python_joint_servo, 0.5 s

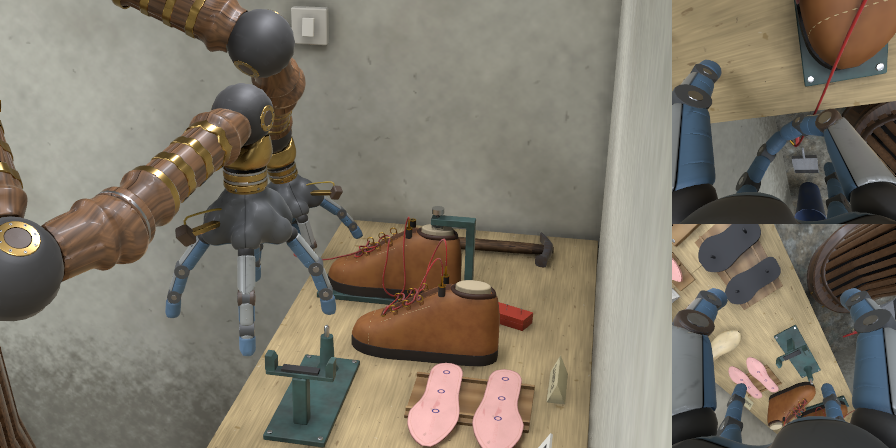R joints 73 61 -103 134 60 -101 -29, 467 -261 1074, 0 0 -100, 0 100 0, 195, tips 0 -110 179, 109 0 179, 0 109 179, -109 0 179. L joints -24 73 134 102 -41 -53 2, 546 443 831, 23 7 -97, 32 -95 0, 0, tips 0 7 163, 117 0 177, 0 -9 164, -116 0 176. Torso joints 546. Base. Camera 549 -1653 1790, 3 92 -39, 100 -3 -1
right.servo_j([1.272, 1.070, -1.796, 2.330, 1.054, -1.760, -0.505])
right.gripper.move(0.195)
right.move_thumb(0.000, -0.110, 0.179)
right.move_index(0.109, 0.000, 0.179)
right.move_middle(0.000, 0.109, 0.179)
right.move_ring(-0.109, 0.000, 0.179)
left.servo_j([-0.415, 1.273, 2.334, 1.787, -0.712, -0.924, 0.042])
left.gripper.move(0.000)
left.move_thumb(0.000, 0.007, 0.163)
left.move_index(0.117, 0.000, 0.177)
left.move_middle(0.000, -0.009, 0.164)
left.move_ring(-0.116, 0.000, 0.176)
torso.move(0.546)
base.move(0.000, 0.000, 0.000)

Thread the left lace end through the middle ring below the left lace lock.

right.servo_j([1.273, 1.069, -1.797, 2.330, 1.054, -1.759, -0.506])
left.servo_j([-0.369, 1.218, 2.259, 1.567, -0.824, -0.850, 0.245])
left.move_thumb(0.000, -0.008, 0.149)
left.move_index(0.116, 0.000, 0.177)
left.move_middle(0.000, 0.017, 0.141)
